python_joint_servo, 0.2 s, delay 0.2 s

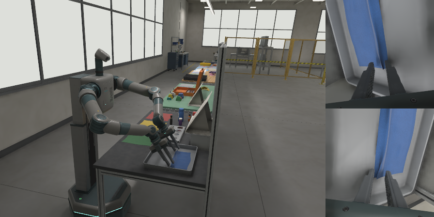R joints 71 53 -90 95 -134 53 -32, 748 -368 33, 57 -1 -82, 82 -1 57, 26. L joints 85 -9 -114 66 -124 62 2, 751 -152 35, 58 0 -82, -82 1 -58, 26. Torso joints 736. Base. Camera 990 -1729 832, -21 93 -29, 97 23 3
right.servo_j([1.240, 0.927, -1.578, 1.656, -2.331, 0.927, -0.561])
right.gripper.move(0.026)
left.servo_j([1.481, -0.159, -1.991, 1.152, -2.170, 1.090, 0.035])
left.gripper.move(0.026)
torso.move(0.736)
base.move(0.000, 0.000, 0.000)

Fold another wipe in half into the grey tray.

right.servo_j([1.265, 1.023, -1.557, 1.853, -2.341, 1.023, -0.505])
left.servo_j([1.554, -0.118, -1.967, 1.373, -2.176, 1.202, 0.157])
